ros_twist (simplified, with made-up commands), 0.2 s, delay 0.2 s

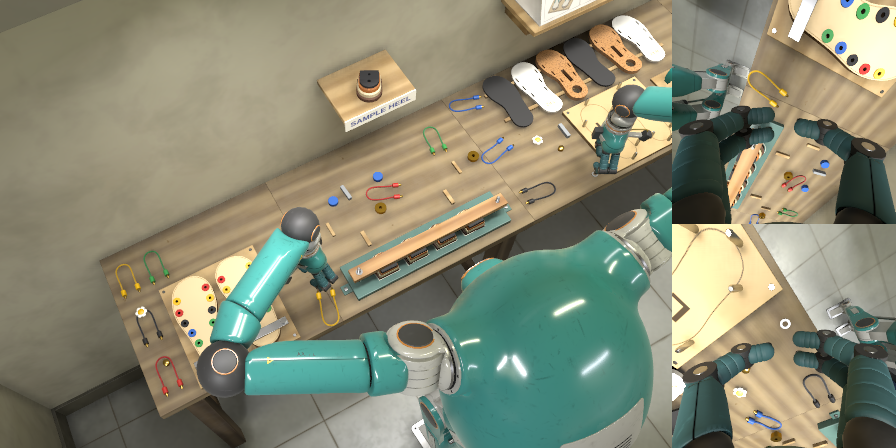R 337 -474 58, -1 -1 -100, -85 52 1, 18, tips 0 -18 129, 12 17 131, -12 17 131. L 374 302 143, 0 0 -100, 92 38 0, 19, tips 0 19 129, 12 -17 131, -12 -17 131. Base. Camera -198 455 1475, 44 -17 -88, -46 -88 -6

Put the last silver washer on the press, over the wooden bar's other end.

right_twist: {linear: {x: 0.001, y: -0.001, z: -0.014}, angular: {x: 0.00, y: 0.00, z: 0.00}}
right_gripper: {position: 0.018}
right_thumb: {thumb_x: 0.000, thumb_y: 0.000, thumb_z: 0.000}
right_index: {index_x: 0.000, index_y: 0.000, index_z: 0.000}
right_middle: {middle_x: 0.000, middle_y: 0.000, middle_z: 0.000}
left_twist: {linear: {x: 0.000, y: 0.000, z: 0.000}, angular: {x: 0.00, y: 0.00, z: 0.00}}
left_gripper: {position: 0.019}
left_thumb: {thumb_x: 0.000, thumb_y: 0.000, thumb_z: 0.000}
left_index: {index_x: 0.000, index_y: 0.000, index_z: 0.000}
left_middle: {middle_x: 0.000, middle_y: 0.000, middle_z: 0.000}
cmd_vel: {linear: {x: 0.000, y: 0.000}, angular: {z: 0.00}}
